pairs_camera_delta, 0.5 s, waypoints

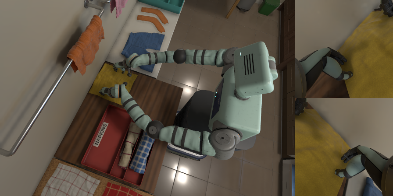R -195 -187 1145, -13 36 93, -93 -37 1, 33, tips 13 17 104, 18 62 105, 3 62 105. L -261 -22 1073, -13 35 93, 93 37 -1, 33, tips 12 -17 104, 18 -62 106, 4 -63 105. Base. Camera 1024, 8 -37 -92

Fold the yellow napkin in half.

R: position x=+0 y=+3 z=+6 grip=+1 thumb thumb_x=+0 thumb_y=+0 thumb_z=+0 middle middle_x=+0 middle_y=+0 middle_z=+0 | L: position x=+0 y=+3 z=+6 grip=+1 thumb thumb_x=+0 thumb_y=+1 thumb_z=+1 index index_x=+0 index_y=+0 index_z=-1 middle middle_x=+0 middle_y=+0 middle_z=+0 | base forward=+0 left=+0 turn_left=+0.0
